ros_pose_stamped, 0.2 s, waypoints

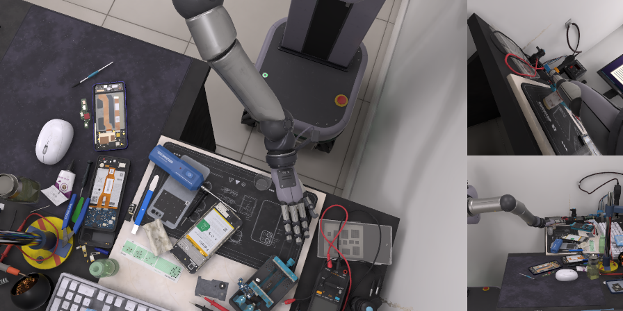R 582 60 -1, 40 23 -89, 77 45 46, 25, tips 47 87 63, 23 119 84, 3 131 84, -15 122 82. Camera 718 -20 912, -22 -9 -97, -35 94 -1
pose: {position: {x: 0.5815, y: 0.0605, z: -0.0013}, orientation: {x: 0.483, y: 0.843, z: 0.205, w: 0.120}}
gripper: {position: 0.0249}
thumb: {thumb_x: 0.0469, thumb_y: 0.0872, thumb_z: 0.0626}
index: {index_x: 0.0230, index_y: 0.1186, index_z: 0.0839}
middle: {middle_x: 0.0032, middle_y: 0.1308, middle_z: 0.0836}
ring: {ring_x: -0.0146, ring_y: 0.1218, ring_z: 0.0817}

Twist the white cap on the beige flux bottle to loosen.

pose: {position: {x: 0.5784, y: 0.0601, z: -0.0106}, orientation: {x: 0.482, y: 0.846, z: 0.197, w: 0.110}}
gripper: {position: 0.0241}
thumb: {thumb_x: 0.0469, thumb_y: 0.0872, thumb_z: 0.0627}
index: {index_x: 0.0179, index_y: 0.1201, index_z: 0.0799}
middle: {middle_x: 0.0072, middle_y: 0.1271, middle_z: 0.0884}
ring: {ring_x: -0.0146, ring_y: 0.1217, ring_z: 0.0819}
